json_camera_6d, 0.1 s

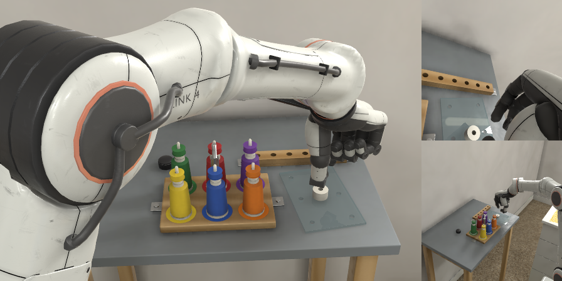R 206 57 908, 5 83 56, 50 -50 70, 13, tips 24 42 155, 25 91 157, 9 62 105, -14 57 94, -30 55 84. Camera 627, -5 -83 -55
{"arm": {"position": [0.206, 0.057, 0.908], "rotation": [-0.862, -0.247, 0.443, 0.505, -0.503, 0.701], "gripper": 0.013, "thumb": [0.024, 0.042, 0.155], "index": [0.025, 0.091, 0.157], "middle": [0.009, 0.062, 0.105], "ring": [-0.014, 0.057, 0.094], "little": [-0.030, 0.055, 0.084]}}

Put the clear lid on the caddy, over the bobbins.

{"arm": {"position": [0.203, 0.071, 0.927], "rotation": [-0.806, -0.291, 0.515, 0.588, -0.482, 0.649], "gripper": 0.021, "thumb": [0.024, 0.037, 0.156], "index": [0.024, 0.096, 0.157], "middle": [0.009, 0.062, 0.105], "ring": [-0.014, 0.057, 0.094], "little": [-0.030, 0.055, 0.084]}}
